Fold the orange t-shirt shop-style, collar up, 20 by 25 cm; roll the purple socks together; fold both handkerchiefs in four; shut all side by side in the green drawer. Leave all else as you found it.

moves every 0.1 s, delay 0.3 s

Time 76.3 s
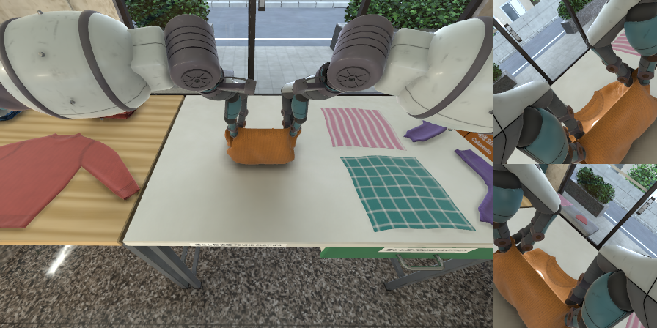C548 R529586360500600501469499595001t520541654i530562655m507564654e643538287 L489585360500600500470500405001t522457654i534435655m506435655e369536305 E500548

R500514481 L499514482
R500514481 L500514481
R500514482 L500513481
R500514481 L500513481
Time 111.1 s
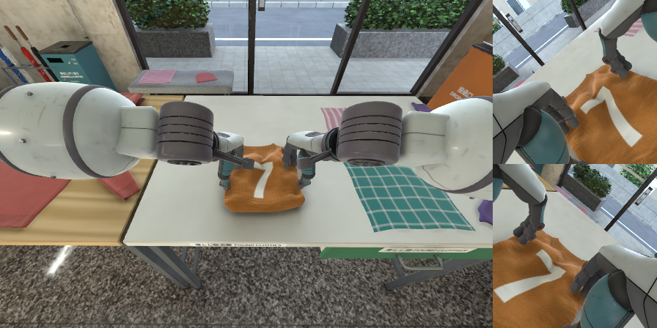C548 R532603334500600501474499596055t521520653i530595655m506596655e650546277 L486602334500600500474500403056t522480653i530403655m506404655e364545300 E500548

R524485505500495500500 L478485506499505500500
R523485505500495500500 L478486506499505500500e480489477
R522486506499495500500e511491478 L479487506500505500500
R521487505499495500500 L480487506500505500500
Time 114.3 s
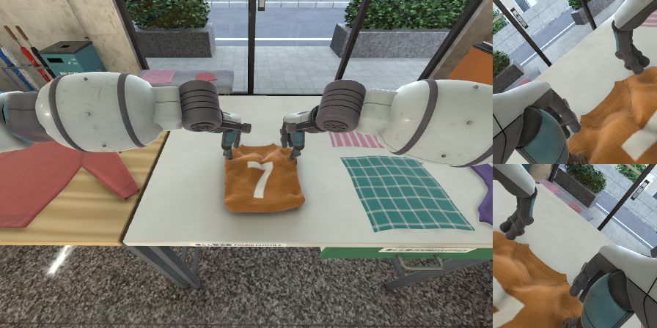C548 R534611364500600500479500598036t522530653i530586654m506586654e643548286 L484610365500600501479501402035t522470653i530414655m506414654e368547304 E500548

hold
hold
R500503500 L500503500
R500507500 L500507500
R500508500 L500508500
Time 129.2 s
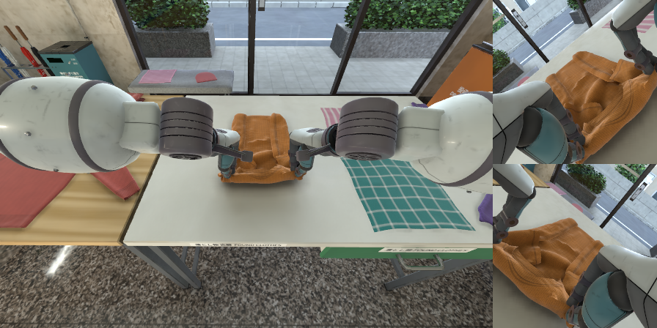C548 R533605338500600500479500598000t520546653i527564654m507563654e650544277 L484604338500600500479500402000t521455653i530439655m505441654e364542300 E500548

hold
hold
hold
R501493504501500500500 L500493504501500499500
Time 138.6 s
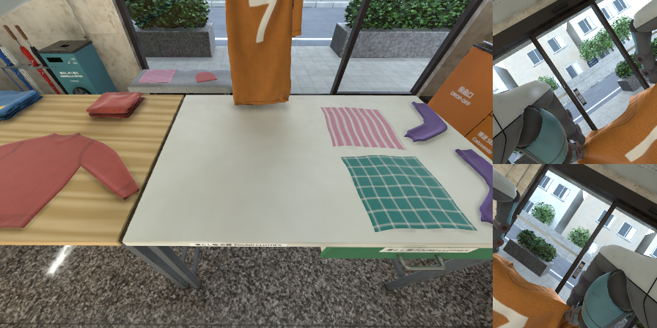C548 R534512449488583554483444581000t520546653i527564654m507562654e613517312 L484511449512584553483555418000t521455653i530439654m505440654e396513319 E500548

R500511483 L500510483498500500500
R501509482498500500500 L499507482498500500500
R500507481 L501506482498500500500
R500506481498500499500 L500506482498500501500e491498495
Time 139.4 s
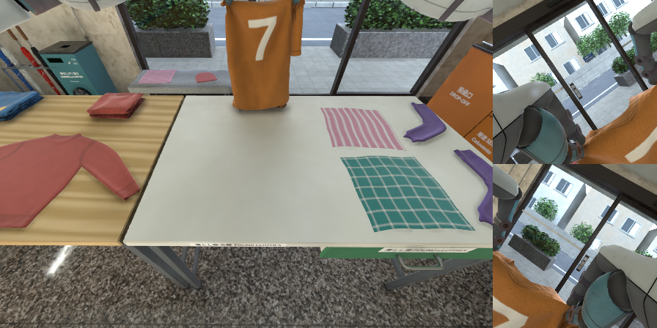C548 R534523437489585551482448583000t520546653i527564654m507562654e621522307 L484521437511586551482552416000t521455653i530439654m505440654e388517316 E500548

R500505483498500499500e509497493 L500504483498500501500
R500504484 L500503485498500501500
R500502487498500500500 L500503488
R500502491498500500500 L500502491498500500500e495496496
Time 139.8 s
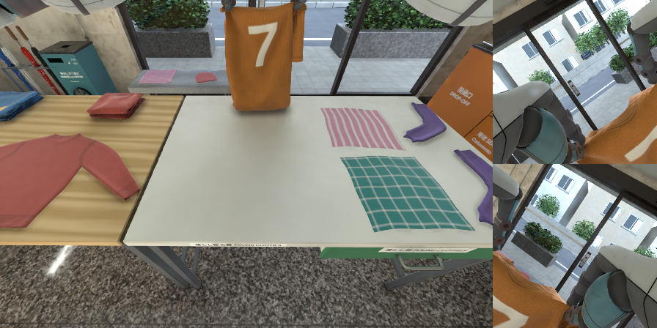C548 R534525428489587549482450585000t520546653i527564654m507562654e626523304 L484523429510587548482549415000t521455653i530439654m505440654e383517313 E500548

R500501496 L500502495
hold
hold
hold
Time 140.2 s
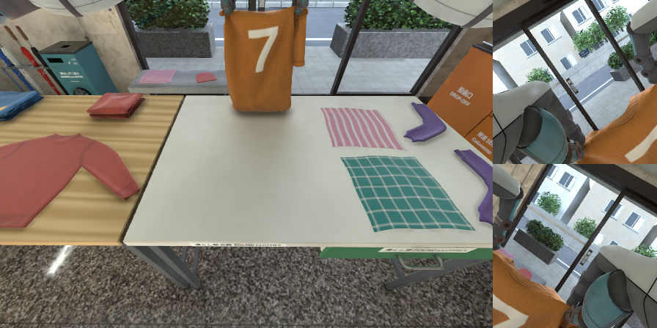C548 R534526423490588547482452586000t520546653i527564654m507562654e628522301 L484524423510588546482547414000t521455653i530439654m505440654e381517312 E500548

hold
L500499500
R500500499
hold
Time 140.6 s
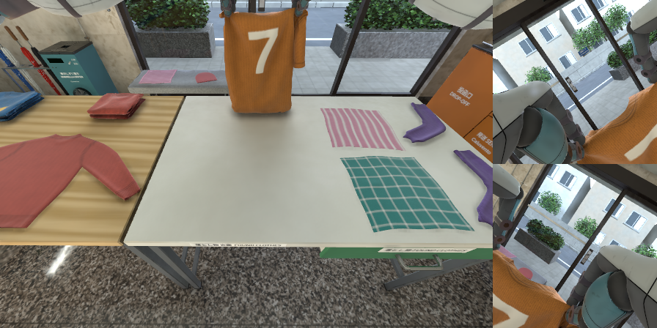C548 R534527423490588546482453586000t520546653i527564654m507562654e628522301 L484525423510588546482547413000t521455653i530439654m505440654e381517312 E500548

R500500500
hold
hold
hold
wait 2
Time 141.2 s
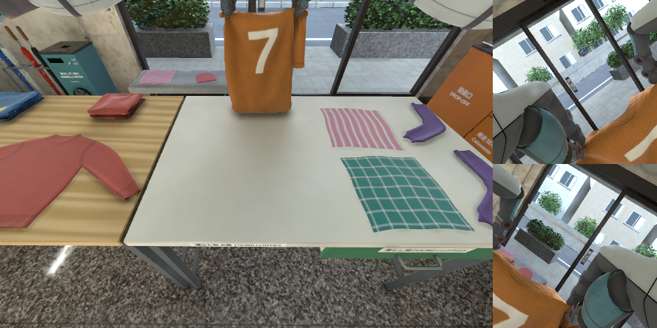C548 R534527423490588546482453586000t520546653i527564654m507562654e628522301 L484525423510588546482547413000t521455653i530439654m505440654e381516312 E500548

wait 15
R500504495499500500500 L500505495
R500510490498500500500 L500510490499500500500
R500514486498500499500 L500514485497500501500
R500517483497500499500 L500516483497500501500
R500519481496500500500 L500519481497500501500
R500520480496500500500 L499521480496500501500
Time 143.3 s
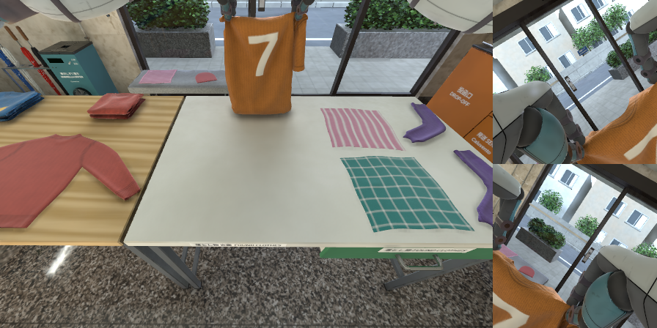C548 R534529420490589545482454587000t520546653i527564654m507562654e629523301 L484528420510589545482546413000t521455653i530439654m505440654e380518311 E500548

R500520480496500499500 L500520479496500501500e492502494
R500520480496500499500e510503491 L500520479496500501500
R500520479496500499500 L500520479496500501500
R500519479496500499500 L501520480496500501500
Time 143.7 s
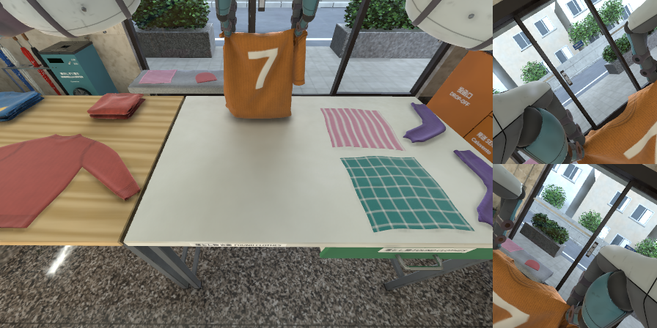C548 R534538411491591541481458589000t520546653i527564654m507562654e633526298 L484536412508591540481541411000t521455653i530439654m505440654e377520309 E500548

R500520480496500499500 L500520480496500500500
R500520480496500499500 L500520480496500500500
R499520480496500499500 L500520480496500501500e494504496
R499520480496500499500 L500520479496500501500e495501496
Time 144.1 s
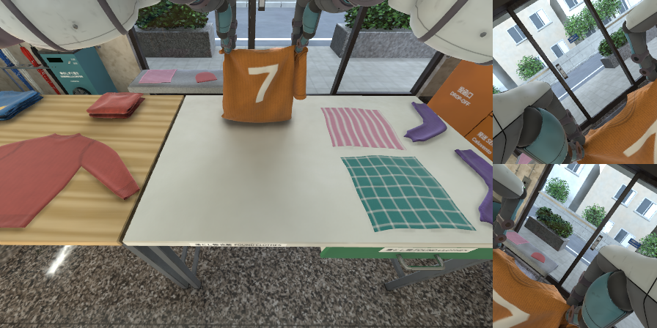C548 R534545402492593536481463591000t520546653i527564654m507562654e637527294 L484544402507593536481537409000t521455653i530439654m505440654e373522307 E500548

R500520480496500499500 L500520479496500501500
R500521480496500499500 L500521479496500501500
R500520480496500500500 L500520480496500501500
R500520480496500500500e507502492 L500520480496500501500
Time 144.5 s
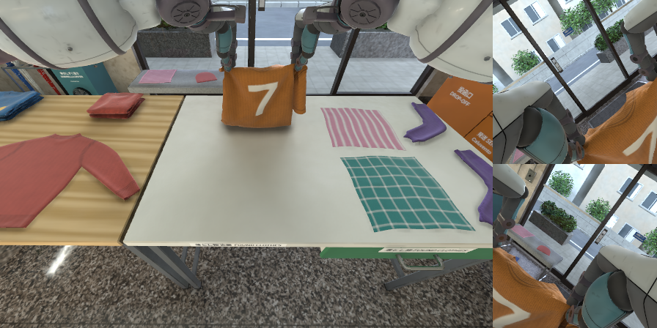C548 R534555393494595531481468593000t520546653i527564654m507562654e639530291 L484553393507595531481532407000t521455653i530439654m505440654e370524305 E500548

R500520480496500499500 L500520480496500501500
R499520479496499499500 L500520479496500501500
R500521479496499499500 L500521479496500501500e496503497
R500520480496500499500 L500521480496500501500
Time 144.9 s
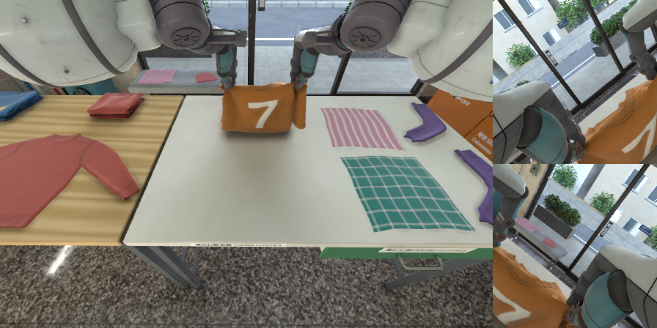C548 R534563384494596526481473594000t520546653i527564654m507562654e642532288 L484562384506596526480527406000t521455653i530439655m505440654e368528304 E500548

R500520480496500499500 L500520480496500501500
R500520480496500499500 L500520480496500501500
R500520480496500499500 L500520480496500501500
R500520480497500499500e505503494 L501520479496500501500
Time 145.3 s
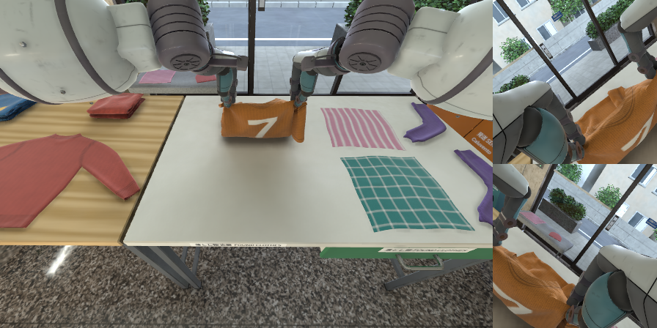C548 R533572375495598521480478595000t520546653i527564654m507562654e644535286 L484571375504598521480521404000t521455653i530439655m505440654e366530303 E500548

R500520480497500499500 L500521479496500501500
R499520480496500499500i501478490 L500520479496500501500e497505498
R499520480496500500500 L500520480496500501500e499504499
R500521480496500500500 L500520480496500501500e499506499
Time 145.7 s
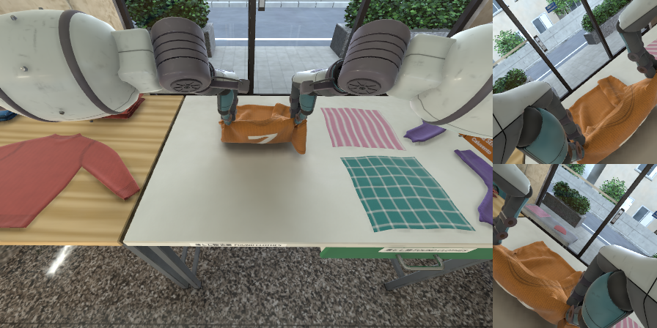C548 R534581366497599517479483596000t520546653i527564654m507562654e646537283 L484580366503599516480516403000t521455653i530439655m505440654e365533302 E500548

R501521480496500499500 L500521480496500501500e499508499
R500520480496500499500 L500520479497500500500e499508498
R499520480496500499500 L500521479497500500500
R499520480496500499500 L500520480496500501500
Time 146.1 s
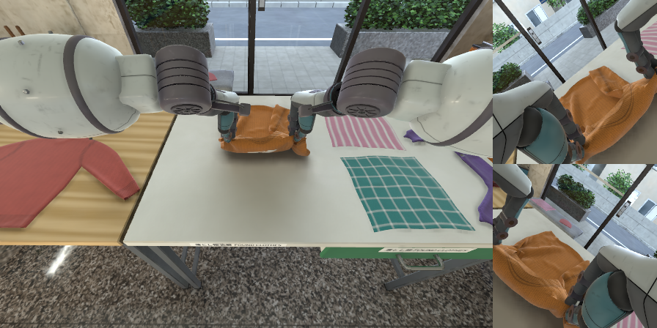C548 R534590357497599511479488597000t522547653i531564655m507562654e648540281 L484588357502599511480511403000t521455653i530439655m505440654e364536301 E500548

R500521480496500499500 L500520480496500501500
R500521480496500499500 L501520480496500501500
R500518481497500499500 L500519481496500501500e500507500
R500516483497500499500 L500517483497500501500e499505500
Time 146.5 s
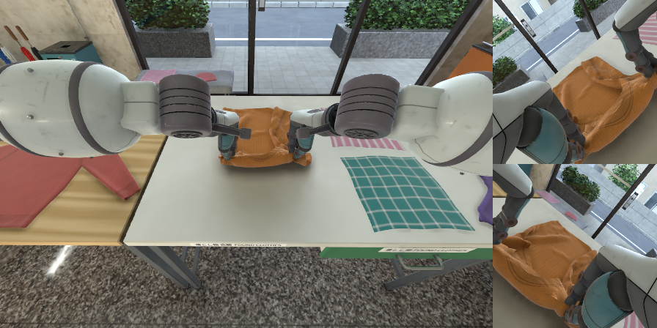C548 R533599348498600506479494598000t522547653i531564655m507562654e649543279 L484597348501600506480506402000t521455653i530439655m505440654e364540300 E500548

R500513487 L500513487498500501500e499505500
R500510491498500500500 L500510490498500500500e499504499
R500506494
L500502498
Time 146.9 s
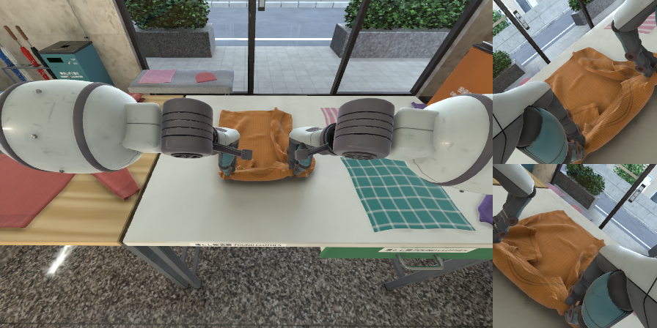C548 R533606340500600502479498598000t522547653i531564655m507562654e650546278 L484605340500600501480501402000t521455653i530439655m505440654e363544300 E500548

hold
hold
hold
hold
hold
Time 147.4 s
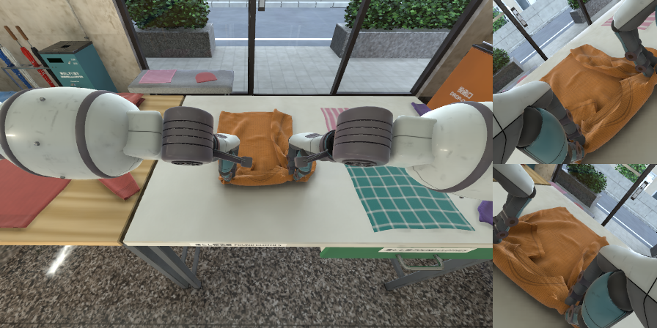C548 R533608338500600500479500598000t522547653i531564655m507562654e650547277 L484607338500600500480500402000t521455653i530439655m505440654e363545300 E500548

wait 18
R500504499499500500500t504530487i498480491m500491495 L500502499499500501500t504468487i498521490m501509495
R500507498497500499500t502516493i499493496m499501498 L500505498497500501500t503482493i499505497m501497498
R500508497496500499500t500494499i499513500m499518501 L500507497496500501500t501505499i500486500m500483501
R500507496497500499500t500481501i499522501m500524502 L500507496496500501500t501518500i500477500m500472502
R500506496497500499500t500478501i499521500m500521500e500498502 L500506495497500501500t501522501i499478500m501477500
R500505495497500499500t500484501i500516500m500512500e498498503 L500505495497500500500i500483500m501485500
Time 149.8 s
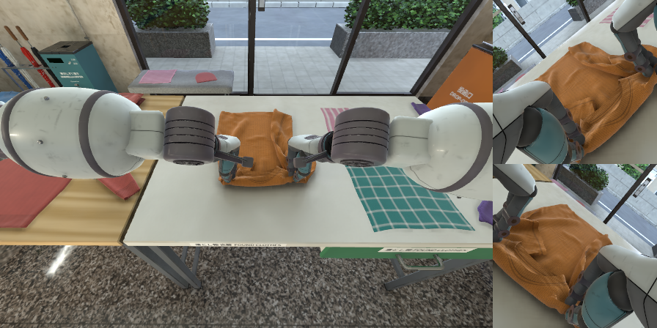C548 R533610337500600498479502598000t521547652i530565654m506564653e650547277 L484609337499600497480497402000t521453652i530436655m505438653e364545300 E500548

R500503495496500500500t500495500i500509499e498498502 L500504495497500500500t500506501i500493500m501495500
R499503494496500500500i500506500 L500503494497500501500t500500501
R500502493497500499500 L500502493497500501500t500499500
R500502491497500499500i501502500 L500501492496500501500m500501500
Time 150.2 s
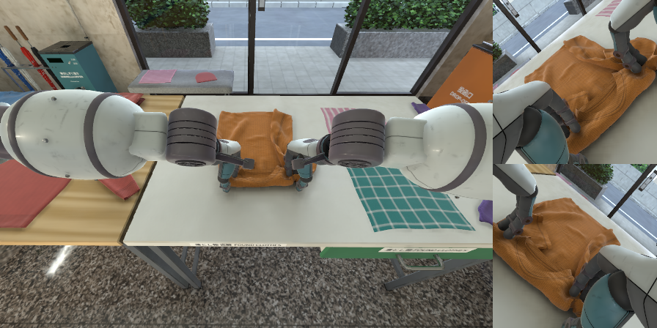C548 R533612335502600493479507598040t521527653i529587654m506588654e649547279 L484611335499600492479492402040t522473653i530413655m506412654e364546301 E500548

R500501491496500499500i501500500 L500501491496500501500
R500501490496500499500 L500501490496500501500i500501500
R500501490496500499500i500498500 L500501489496500501500
R499501489496500499500i500498501m500499500 L500501489496500501500
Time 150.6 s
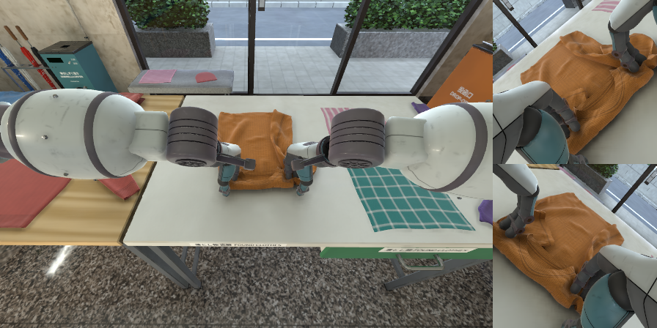C548 R533613332502599488479512597042t521527653i530592654m506589655e649547279 L484611332497599488480487403041t522472653i530411655m506411655e365546301 E500548

R499500489497500499500i500498501 L500501488496500501500e500497501
R500500489497500499500 L500501488496500501500m500501499e502496502
R500500490496500500500i500498500 L501500489496500501500e501498502
R500497491496500500500 L501498491496500501500e501497502
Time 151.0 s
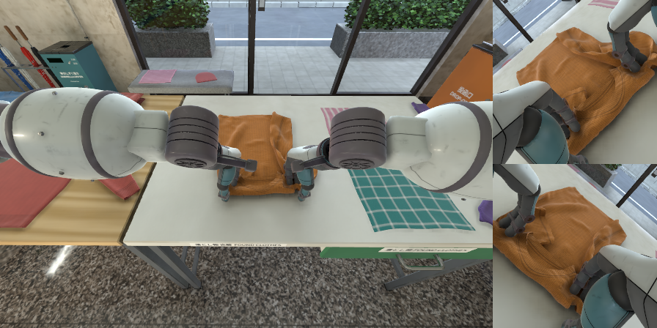C548 R533613327504599483479517596041t521527653i530590655m506588655e649547279 L484611327496598483480483404040t522472653i530412655m506412655e365546302 E500548

R501489495i499499500 L499492495
R503482500 L496486500500501500500m500499501
R508475503500499500500e505486493 L492478503
R513472504501498500500e509484487 L487472505501501499500
